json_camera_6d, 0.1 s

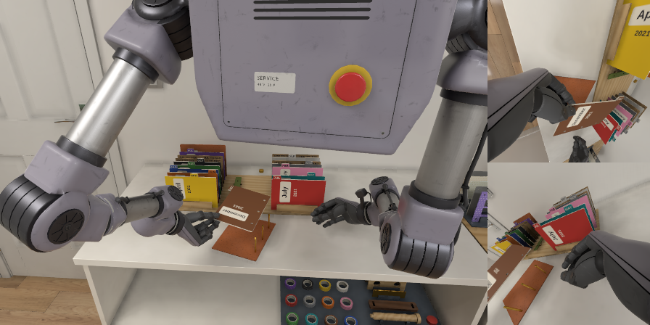R 221 166 992, -87 42 25, 12 -33 94, 4, tips 15 37 125, 21 57 125, 5 57 125, -12 57 122, -30 58 110. L -83 159 944, 82 -25 51, 12 -81 -58, 0, tips 15 -42 124, 21 -54 125, 5 -53 125, -12 -42 56, -28 -40 51. Base. Camera 690, -2 -89 -46
{"right": {"position": [0.221, 0.166, 0.992], "rotation": [-0.475, -0.848, -0.235, 0.116, -0.325, 0.939], "gripper": 0.004, "thumb": [0.015, 0.037, 0.125], "index": [0.021, 0.057, 0.125], "middle": [0.005, 0.057, 0.125], "ring": [-0.012, 0.057, 0.122], "little": [-0.030, 0.058, 0.110]}, "left": {"position": [-0.083, 0.159, 0.944], "rotation": [-0.556, -0.537, 0.635, 0.119, -0.807, -0.578], "gripper": 0.000, "thumb": [0.015, -0.042, 0.124], "index": [0.021, -0.054, 0.125], "middle": [0.005, -0.053, 0.125], "ring": [-0.012, -0.042, 0.056], "little": [-0.028, -0.040, 0.051]}, "base": [0.000, 0.000, 0.000]}

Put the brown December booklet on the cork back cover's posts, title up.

{"right": {"position": [0.221, 0.166, 0.992], "rotation": [-0.474, -0.848, -0.236, 0.115, -0.325, 0.939], "gripper": 0.004, "thumb": [0.015, 0.037, 0.125], "index": [0.021, 0.057, 0.125], "middle": [0.005, 0.056, 0.125], "ring": [-0.012, 0.057, 0.122], "little": [-0.031, 0.058, 0.110]}, "left": {"position": [-0.080, 0.169, 0.948], "rotation": [-0.563, -0.492, 0.664, 0.100, -0.838, -0.537], "gripper": 0.000, "thumb": [0.020, -0.075, 0.106], "index": [0.020, -0.037, 0.117], "middle": [0.005, -0.037, 0.116], "ring": [-0.012, -0.042, 0.056], "little": [-0.027, -0.039, 0.051]}, "base": [0.000, 0.000, 0.000]}
